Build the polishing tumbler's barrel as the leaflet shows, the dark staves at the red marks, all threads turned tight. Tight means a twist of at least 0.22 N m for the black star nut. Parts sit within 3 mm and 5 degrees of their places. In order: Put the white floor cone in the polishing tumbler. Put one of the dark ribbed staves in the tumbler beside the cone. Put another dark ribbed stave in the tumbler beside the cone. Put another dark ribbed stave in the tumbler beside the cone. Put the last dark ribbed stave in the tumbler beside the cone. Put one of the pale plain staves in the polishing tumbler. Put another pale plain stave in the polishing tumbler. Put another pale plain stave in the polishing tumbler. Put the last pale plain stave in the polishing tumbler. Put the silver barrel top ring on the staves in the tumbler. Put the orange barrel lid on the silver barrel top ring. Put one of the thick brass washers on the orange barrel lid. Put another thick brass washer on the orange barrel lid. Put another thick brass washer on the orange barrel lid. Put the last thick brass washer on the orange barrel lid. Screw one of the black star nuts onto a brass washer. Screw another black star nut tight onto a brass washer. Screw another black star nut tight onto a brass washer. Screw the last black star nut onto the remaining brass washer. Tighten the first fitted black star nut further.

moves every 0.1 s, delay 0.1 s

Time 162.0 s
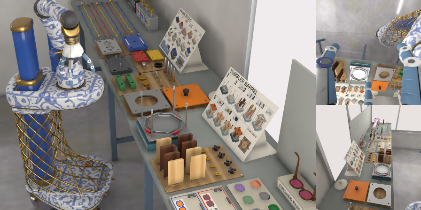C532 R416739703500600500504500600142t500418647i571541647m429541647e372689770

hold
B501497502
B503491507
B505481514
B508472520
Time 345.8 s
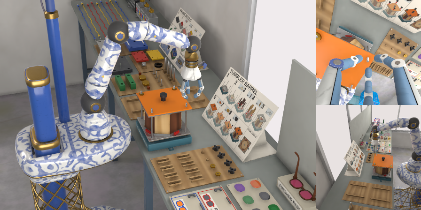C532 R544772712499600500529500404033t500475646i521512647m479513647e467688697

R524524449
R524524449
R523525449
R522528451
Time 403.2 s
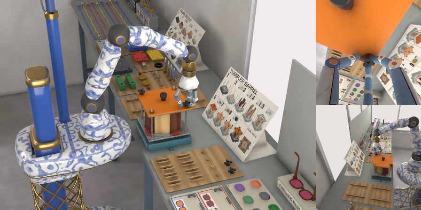C532 R540780711500600500598500521026t500468647i516509647m490506647e467688690

R496500498500543500500t500507498i490496495m508494494
R496500499500544500500t500514495i480491489m517489487
R496500500500544500500t500521491i472486481m525484480
R496500500500543500500t500521491i471485480m522484481
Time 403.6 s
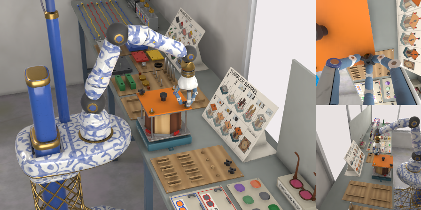C532 R539780710500600500586500449020t500472645i516507646m495506645e465687692

R496499500500543500500m520484483
R496499501500543500500m518484484
R496499502500544500500
R497499503500544500500i469488480
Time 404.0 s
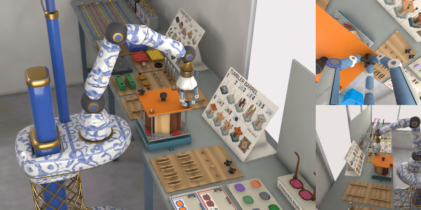C532 R537780710500600500543500410019t500472645i517505646m497506644e464687693

R497499503500544500500i469489481m516483485
R498499503501540500500
R498499503501526500500
Ri468490480m514481485
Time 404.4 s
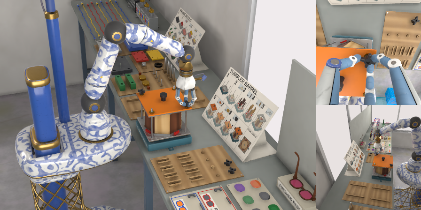C532 R537780711501600500481501402020t500472645i518504646m498507644e463686695

Ri467492480m512480486
hold
R499499501500503501500i466493480m511479487
R499499502500515501500
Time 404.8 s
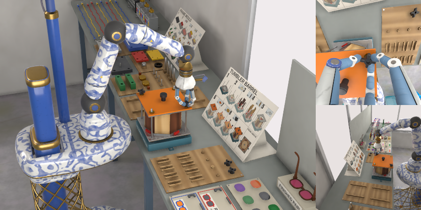C532 R537780711501600501473501404020t500473645i519503646m499508643e463686695

R499499503500527500500t501520491i465494479m511478486
R499499504500532500500e500500499
R499499504500531500500t501520491m511477486
R499499503500520500500
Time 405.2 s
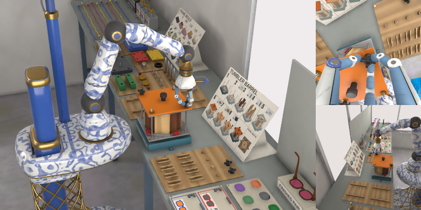C532 R537780712500600500444500417020t500473645i518504646m499508644e463687695

R498499503500508501500t501520491i464495478m510474485
R497499504t501520492i465497480m512473484
Rt501517493m514473483
Rt501512495i474496485m514481487
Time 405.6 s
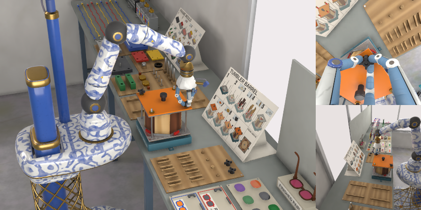C532 R537780711500600500429500429014t500477644i514500645m497508645e463687695

Rt500504498i491499496m505494496
Rt500499500i501501500m499500500
Rt500498500m498500500
Rt500498500i500502499m497499500
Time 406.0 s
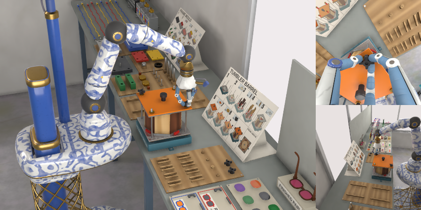C532 R537780711500600500429500430019t500475644i517500646m498510645e463687695

Rt500498500i500502499m496499500
Rt500493501i504506500m490501501
R497499505t500485501i513513500m478508501
Rt500483501i513517500m470511501
Rt500491501i512517500m468509501
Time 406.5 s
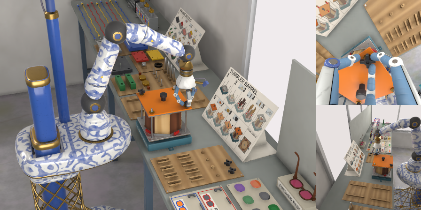C532 R536780713500600500429500430039t500464645i526506645m488516644e463687696

Rt500500501i507512500m485501501
Rt500505501i499503501m498497502
Rt500505500i495498501m505496501
Rt500505500i495496501m505497501
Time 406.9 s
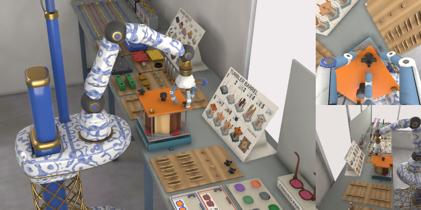C532 R536780713500600500429500429063t500460646i534520646m466519646e463687696

Rt500505500
hold
R500500500500497500500
R500500499500482500500
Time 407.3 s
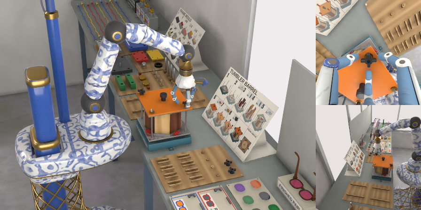C532 R536780713500600500430500429051t500466646i529517647m471517647e463687695

R500500497500466500500
R500500496500459500500
R500499497500457500500
R501499497500457500500
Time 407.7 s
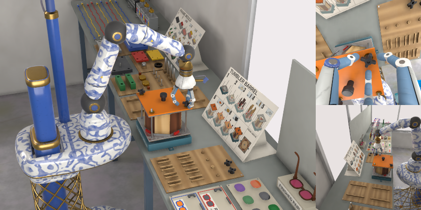C532 R536780712500600500466500406051t500467647i529517647m471517647e463687695

R502500497500458500500
R502500497500458500500
R502500498500458500500
R502500498500457500500
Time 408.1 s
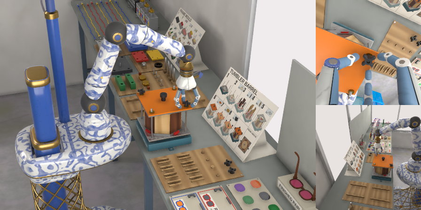C532 R537780711500600500531500405051t500467647i529517647m471517647e464687693

R503500499500457500500
R503499499500458500500
R503499500500458500500
R503500501500457500500
